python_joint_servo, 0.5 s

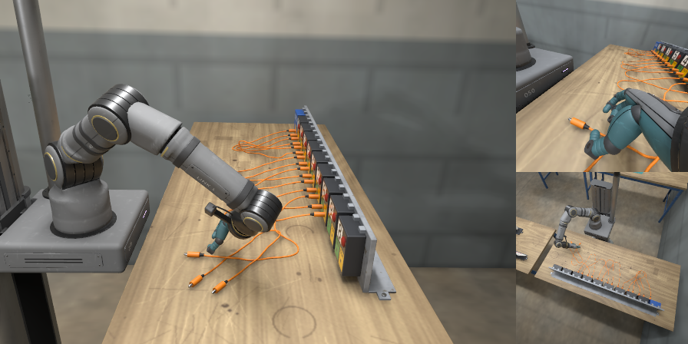R joints 47 48 29 86 7 89 -92, 371 -89 899, -58 4 -82, 12 99 -4, 22, tips 14 15 91, 14 64 92, 5 36 62. Torso joints 539. Base. Camera 440 -879 1422, 4 92 -40, 100 -3 3
arm.servo_j([0.819, 0.840, 0.509, 1.508, 0.119, 1.548, -1.602])
arm.gripper.move(0.022)
arm.move_thumb(0.014, 0.015, 0.091)
arm.move_index(0.014, 0.064, 0.092)
arm.move_middle(0.005, 0.036, 0.062)
torso.move(0.539)
base.move(0.000, 0.000, 0.000)

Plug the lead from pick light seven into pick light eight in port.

arm.servo_j([0.824, 0.834, 0.510, 1.541, 0.116, 1.521, -1.614])
arm.gripper.move(0.020)
arm.move_thumb(0.014, 0.018, 0.091)
arm.move_index(0.014, 0.061, 0.092)
